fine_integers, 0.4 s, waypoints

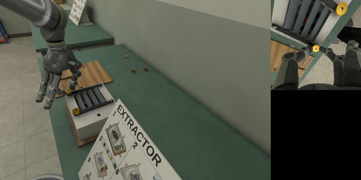R 409 141 115, -3 -2 -100, -92 -39 4, 21, tips 0 -23 175, 30 108 170, 0 21 178, -30 103 174. Base. Camera 344 -406 511, 48 62 -63, 81 -58 5
40888,14141,11504,25890,-17219,-317,2066,0,-2257,17520,3034,10804,17030,0,2139,17798,-3034,10263,17360,0,0,0

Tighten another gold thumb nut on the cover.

40889,14041,11601,29455,-9837,-192,2617,0,-2620,17520,3034,10826,16996,0,2467,17790,-3034,10406,17313,4,-1,-4
